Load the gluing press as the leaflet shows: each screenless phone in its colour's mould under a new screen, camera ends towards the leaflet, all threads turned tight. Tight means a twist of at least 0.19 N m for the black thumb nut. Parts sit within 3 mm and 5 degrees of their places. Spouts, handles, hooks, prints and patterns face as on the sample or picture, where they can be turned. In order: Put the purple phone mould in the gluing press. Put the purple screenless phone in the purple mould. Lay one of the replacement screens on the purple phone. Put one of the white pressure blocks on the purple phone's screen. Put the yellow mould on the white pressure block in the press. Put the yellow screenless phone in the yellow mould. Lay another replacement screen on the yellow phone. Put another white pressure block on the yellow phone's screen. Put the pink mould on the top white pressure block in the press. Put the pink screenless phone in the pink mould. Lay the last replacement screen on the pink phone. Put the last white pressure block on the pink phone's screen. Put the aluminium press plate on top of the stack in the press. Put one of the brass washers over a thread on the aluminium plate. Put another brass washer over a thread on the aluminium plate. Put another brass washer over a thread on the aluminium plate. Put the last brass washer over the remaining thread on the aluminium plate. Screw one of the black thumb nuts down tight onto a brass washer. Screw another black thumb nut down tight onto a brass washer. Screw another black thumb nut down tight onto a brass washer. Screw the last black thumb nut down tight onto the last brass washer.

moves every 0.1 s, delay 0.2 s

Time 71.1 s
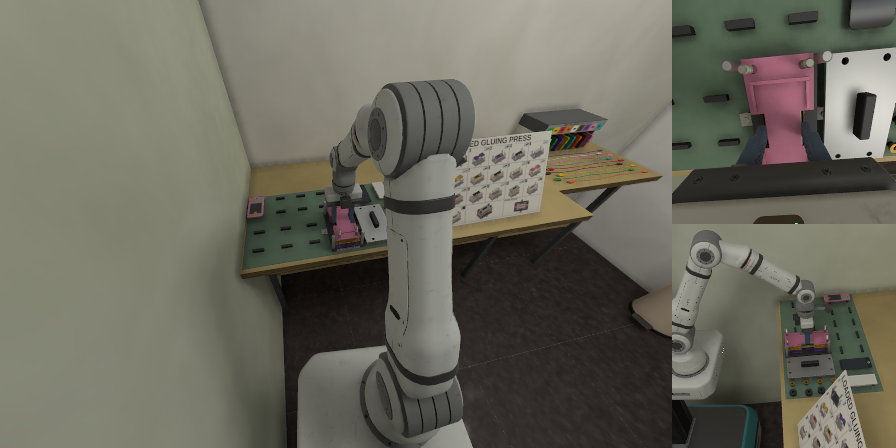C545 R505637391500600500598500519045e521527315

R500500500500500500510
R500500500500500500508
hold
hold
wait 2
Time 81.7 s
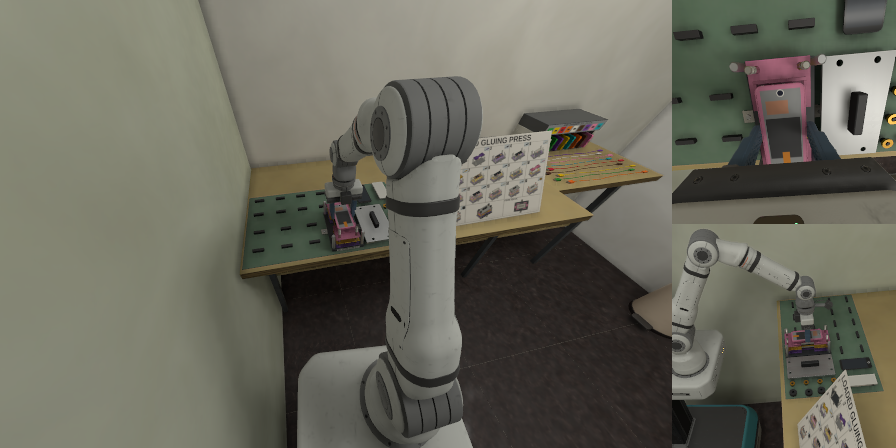C545 R505634391500600500598500519058e522526314

R500503500
hold
hold
R500500500500501500510
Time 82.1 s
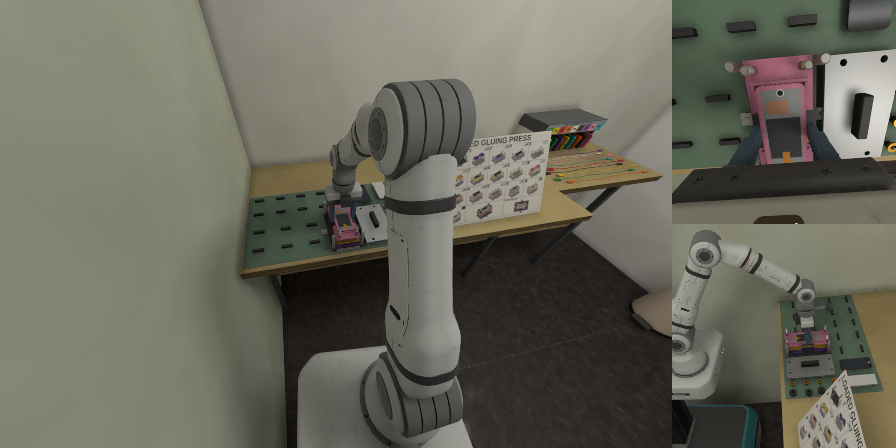C545 R505636391500600500598500519058e521526315

R500500500500501500509
hold
hold
hold
hold
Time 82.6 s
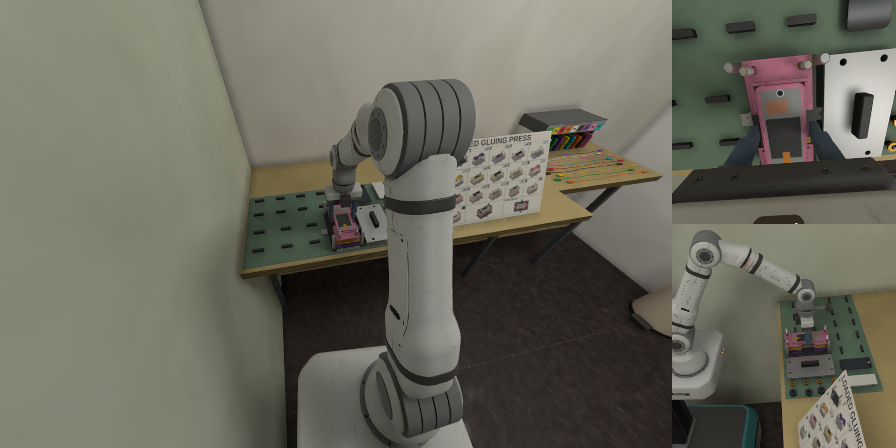C545 R505636391500600500598500518067e521526315

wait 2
R501492502
R502484505
R507476515
R512475527
R517480539
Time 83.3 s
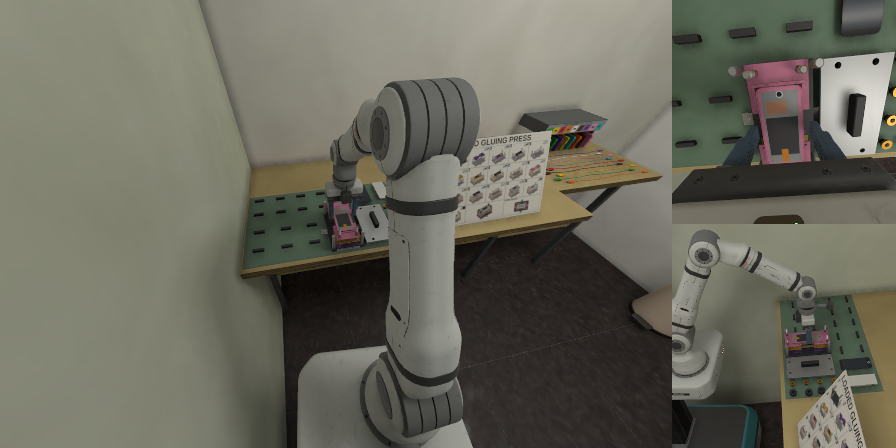C545 R507629395500600500598500518067e522526314

R519487545
R521494547
R521498548
R522502548
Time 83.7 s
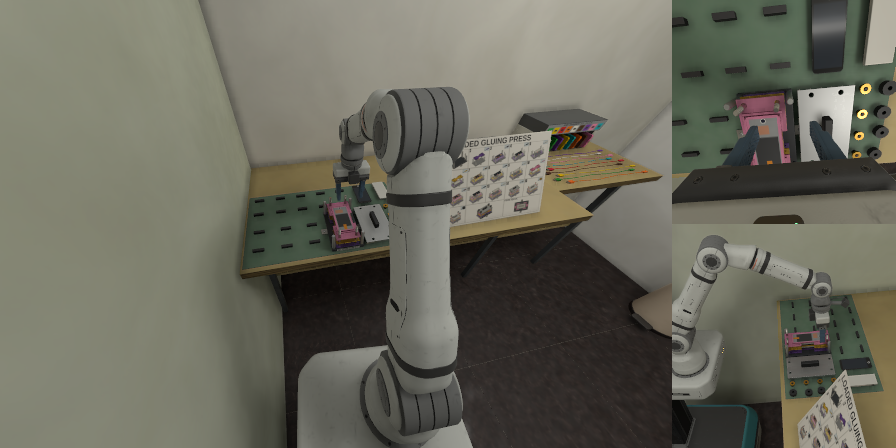C545 R514625411500600500598500518067e524532325

R521506548
R520514546
R518523542
R514532533
